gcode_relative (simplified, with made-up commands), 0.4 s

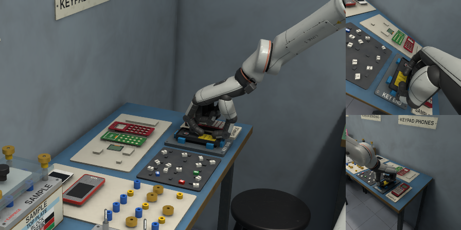R 591 -97 24, 3 1 -100, 99 10 3, 8, tips 24 46 154, 25 89 156, 9 62 100, -13 57 89, -30 55 80. Base. Camera 42 1292 705, 40 -83 -38, -89 -45 5

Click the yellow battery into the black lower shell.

G91 G1 X1.2 Y0.0 Z2.5 A0.0 B0.0 C0.0 S14.9
M100 (thumb) 0.2 -1.0 0.4
M100 (index) -0.2 1.0 0.4
M100 (middle) 0.1 -0.4 4.7
M100 (ring) 0.1 -0.2 3.1
M100 (little) -0.4 0.5 2.7
